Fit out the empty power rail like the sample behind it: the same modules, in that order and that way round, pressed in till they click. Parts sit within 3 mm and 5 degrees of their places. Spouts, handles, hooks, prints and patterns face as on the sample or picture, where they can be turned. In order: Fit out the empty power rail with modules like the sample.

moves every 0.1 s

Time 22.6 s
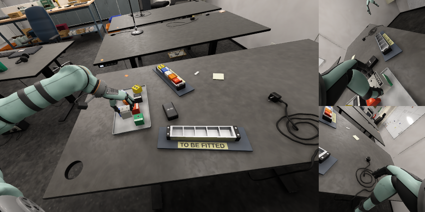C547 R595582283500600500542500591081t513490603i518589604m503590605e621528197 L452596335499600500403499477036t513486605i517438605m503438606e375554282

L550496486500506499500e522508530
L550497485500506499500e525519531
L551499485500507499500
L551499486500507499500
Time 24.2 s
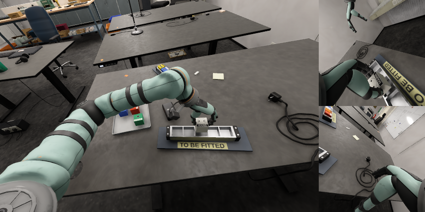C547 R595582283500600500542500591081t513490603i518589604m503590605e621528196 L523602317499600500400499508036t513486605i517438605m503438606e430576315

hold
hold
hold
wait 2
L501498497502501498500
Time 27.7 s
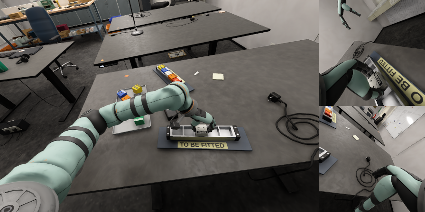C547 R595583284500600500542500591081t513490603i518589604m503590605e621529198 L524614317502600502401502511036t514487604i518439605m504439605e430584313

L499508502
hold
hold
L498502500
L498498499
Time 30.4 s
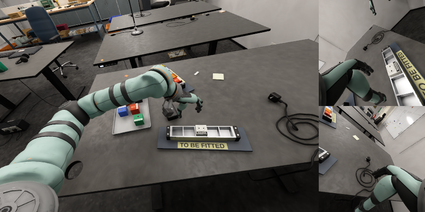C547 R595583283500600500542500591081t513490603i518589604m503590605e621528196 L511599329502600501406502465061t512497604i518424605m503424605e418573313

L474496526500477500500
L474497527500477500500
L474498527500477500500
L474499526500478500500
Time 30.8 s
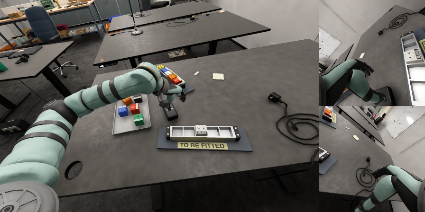C547 R595583283500600500542500591081t513490603i518589604m503590605e621528196 L500599341502600501424502435061t512497604i518424605m503424605e410569311

L474499526500478500500
L474499527500477501500
L475499527500477501500
L475498526500477500500
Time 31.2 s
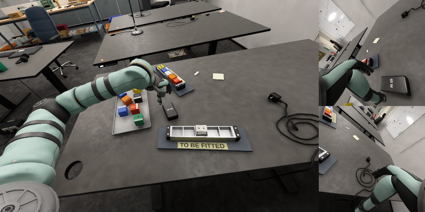C547 R595583283500600500542500591081t513490603i518589604m503590605e621528196 L489599353501600501451501413061t512497604i518424605m503424605e406566310

L474498526500477500500
L474499526500477500500
L474499526500477500500
L475498526500477501500
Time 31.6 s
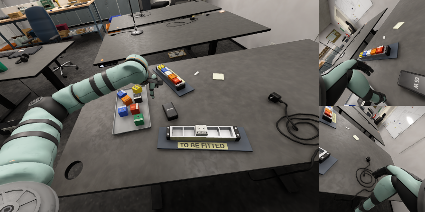C547 R595583283500600500542500591081t513490603i518589604m503590605e621528196 L477599365501600500485500401061t512497604i518424605m503424605e405564310

L475498526500477501500
L475499526501478500500
L474498526501478500500
L474498526500477501500
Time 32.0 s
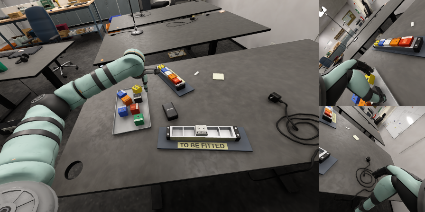C547 R595582283500600500542500591081t513490603i518589604m503590605e621528196 L466599377501600500520500402061t512497604i518424605m503424605e407563311

L475500526500477501500
L475501526500477501500
L475503526500477500500
L476506526501478500500
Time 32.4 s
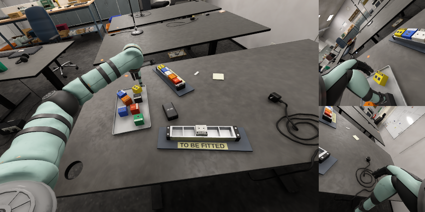C547 R595583283500600500542500591081t513490603i518589604m503590605e621528196 L454601390501600499553499415061t512497604i518424605m503424605e414563314

L478511523501478501500
L481515520500479501500
L488516512501483501500
L495514504501488501500
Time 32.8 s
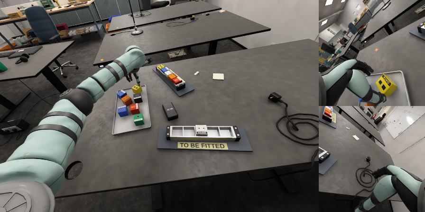C547 R595583283500600500542500591081t513490603i518589604m503590605e621528196 L447608397500600500575500434061t512497604i518424605m503424605e424565317

L498508500
hold
hold
hold
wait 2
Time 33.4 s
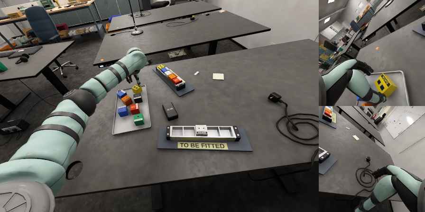C547 R595582283500600500542500591081t513490603i518589604m503590605e621528196 L447609397500600500576500436061t512497604i518424605m503424605e426566317

hold
L501507502500499500500t500495500i500504500m500505500
L501514504500498500500
L501515502t500495500i500504500m500505500
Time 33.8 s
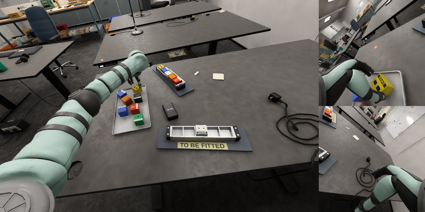C547 R595583283500600500542500591081t513490603i518589604m503590605e621528196 L447614399500600499578500437054t513494604i517427605m503428605e429567317

L501512500t500495500i500504500m500505500
L500507499t500495500i500505500m500505500
L499503498t500495500m500505500
L499501498t500496500i500505500m500505500
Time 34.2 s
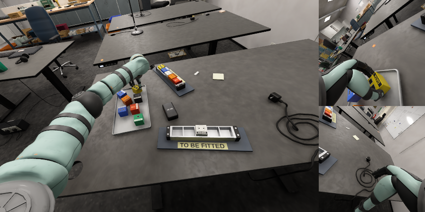C547 R595582283500600500542500591081t513490603i518589604m503590605e621528196 L448617399500600500578500437043t513489604i517432605m503433605e430569317

Lt500496500i500505500m500505500
Lt500496500i500505500m500505500
Lt500501500i500505500m501500500
Lt500495499i500503499m500502499
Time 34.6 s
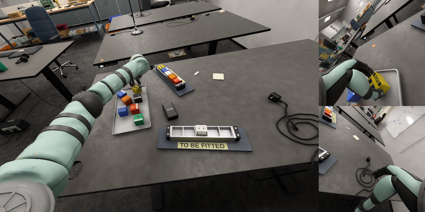C547 R595583283500600500542500591081t513490603i518589604m503590605e621528196 L448618399500600500578500437040t513488605i517437606m504436605e430569317

Lt501483497i500510498m500505498
Lt502471493i500516496m500509498
Lt503470491i500518495m500510497
Lt503470491i499519495m500511497
Li499520495m500512497
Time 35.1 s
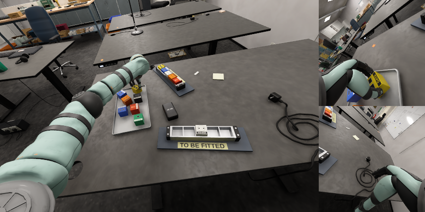C547 R595582283500600500542500591081t513490603i518589604m503590605e621528196 L448618399500600500578500437036t513485604i518437605m503437605e430569317

hold
hold
L500498497
hold
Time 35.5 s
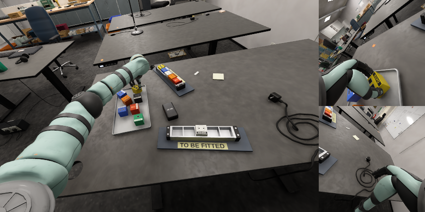C547 R595582283500600500542500591081t513490603i518589604m503590605e621528196 L448618399500600500578500437036t513485604i518437605m503437605e430569317

hold
hold
L499492498
L499486498
L500480498
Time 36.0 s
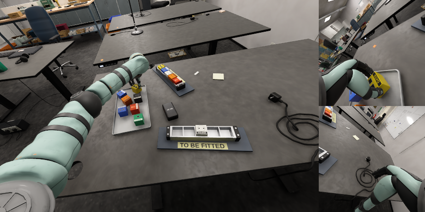C547 R595582283500600500542500591081t513490603i518589604m503590605e621528196 L448615399500600500578500437036t513485604i518437605m503437605e429568317

L501474498500501500500
L504469495500508500500
L509468490500515500500
L515473484500518499500
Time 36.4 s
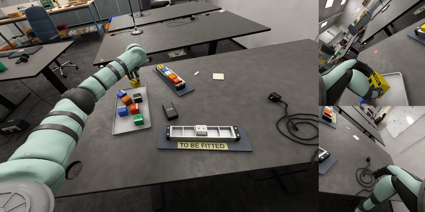C547 R595583283500600500542500591081t513490603i518589604m503590605e621528196 L450603397499600500570500428036t513485604i518437605m503437605e424564317

L521480480500519499500
L524486478500519500500e487496497
L526490477499519500500
L527494476499519500500
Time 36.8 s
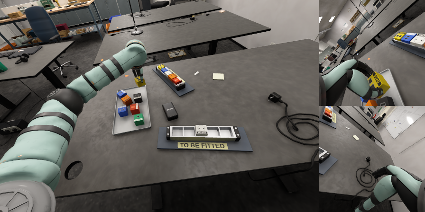C547 R595582283500600500542500591081t513490603i518589604m503590605e621528196 L460597388500600500546501411036t513485604i518437605m503437605e417562315

L527496475499519499500
L527497475499519499500t501470491
L527498475500520500500
L528499475500520500500
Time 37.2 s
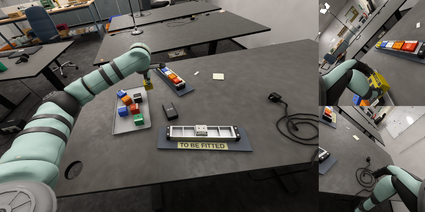C547 R595582283500600500542500591081t513490603i518589604m503590605e621528196 L472596378499600501518501402036t512485604i518437605m503437605e414564314

L528499476499519499500
L527498476499519499500
L527498476500519500500
L527498476500519500500
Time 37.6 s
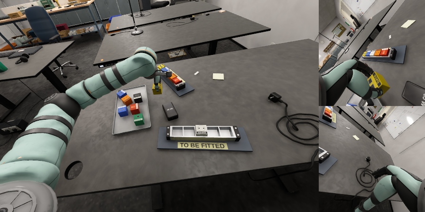C547 R595582283500600500542500591081t513490603i518589604m503590605e621528196 L484596368500600500489500401036t512485604i518437605m503437605e414565314

L526498476499519499500
L526498476499519499500
L527499476500519500500
L527498476500518500500
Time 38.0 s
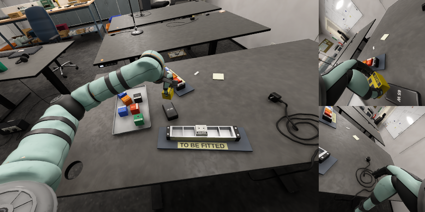C547 R595582283500600500542500591081t513490603i518589604m503590605e621528196 L496596357500600500461500408036t512485604i518437605m503437605e417568314

L527498476500518500500
L526498476500519500500
L526498476499519499500
L526498476499519499500
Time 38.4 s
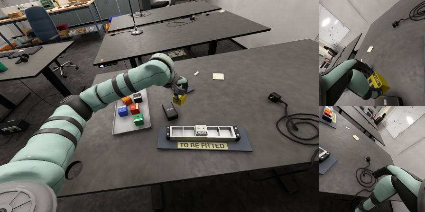C547 R595582283500600500542500591081t513490603i518589604m503590605e621528196 L509596347500600500436500423036t512485604i518437605m503437605e422570315

L526498476500519500500
L526498476500519500500
L526499476500519500500
L526498476500519499500
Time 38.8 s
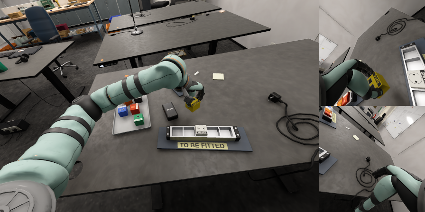C547 R595582283500600500542500591081t513490603i518589604m503590605e621528196 L521596337499600500416500445036t512485604i518437605m503437605e430572316

L526498476500518499500
L526499476499518500500t504470491
L526499477500519500500
L526500477500519499500
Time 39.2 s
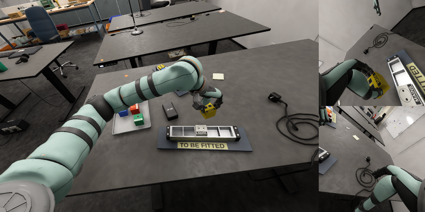C547 R595583283500600500542500591081t513490603i518589604m503590605e621528196 L533597327499600500404500471036t513485604i518437605m503437605e440574317

L525502476500518499500
L525505477500518500500
L523508479500518500500
L516510485500514499500
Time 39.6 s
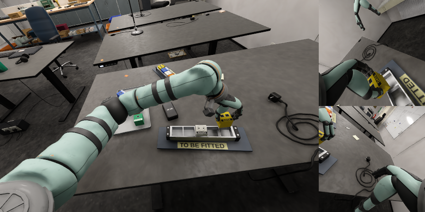C547 R595583283500600500542500591081t513490603i518589604m503590605e621528196 L544600317499600500400499499036t513485604i518437605m503437605e451576315

L508509491500510499500
L502505496
L499501499500501500500
hold
